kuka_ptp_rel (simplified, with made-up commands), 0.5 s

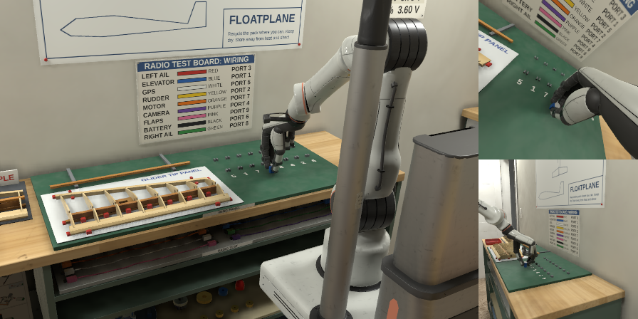R joints 12 -10 136 4 19 -17, 527 -63 46, 2 -1 -100, 99 -12 2, 9, tips 21 52 177, 34 82 178, 9 83 178, -14 57 86, -31 57 78. Torso joints 427. Camera -654 720 669, 80 -45 -40, -47 -88 4

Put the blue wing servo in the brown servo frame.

PTP_REL {A1 -0.24, A2 -1.21, A3 -0.94, A4 -2.04, A5 2.42, A6 1.02}
GRIP(0.0)
SET_ring({ring_x -1.0, ring_y 1.6, ring_z -1.3})
SET_little({little_x -0.5, little_y -0.1, little_z -1.7})
